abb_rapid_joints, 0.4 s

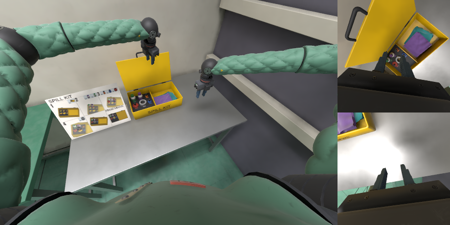R joints 99 55 -116 116 -94 71 -137, 688 -280 212, 0 1 -100, 30 -95 -1, 38. L joints 96 29 -95 95 -106 84 18, 882 47 373, 34 10 -94, -70 -63 -32, 35. Torso joints 804. Base. Head -5 52. Camera 141 -10 756, 61 -5 -79, -9 -100 0
T_ROB_R: MoveAbsJ [98.8,55.3,-115.5,115.5,-93.9,70.8,-137.4], vmax, fine, tool0;
T_ROB_R: g_MoveTo 37.6;
T_ROB_L: MoveAbsJ [95.6,28.6,-95.2,94.8,-106.3,84.5,18.0], vmax, fine, tool0;
T_ROB_L: g_MoveTo 34.9;
Set_torso [804.1];
Set_base [0.0,0.0,0.0];
Set_head [-5.2,51.8];

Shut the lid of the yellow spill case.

T_ROB_R: MoveAbsJ [99.2,61.1,-115.8,115.4,-94.3,71.8,-143.2], vmax, fine, tool0;
T_ROB_R: g_MoveTo 42.6;
T_ROB_L: MoveAbsJ [99.8,28.4,-97.8,88.9,-108.3,81.1,-8.9], vmax, fine, tool0;
T_ROB_L: g_MoveTo 31.9;
